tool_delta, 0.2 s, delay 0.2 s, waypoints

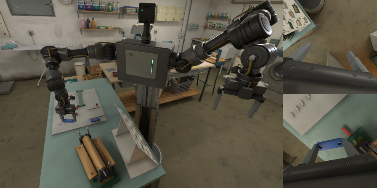R -471 673 722, 0 100 0, 100 0 1, 71. L 362 311 419, 0 100 0, 94 0 -35, 110. Base. Camera 1668, 2 52 85, 100 -5 0

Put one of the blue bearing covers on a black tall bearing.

R458551475499501470486 L500501500500500500500 B500500500
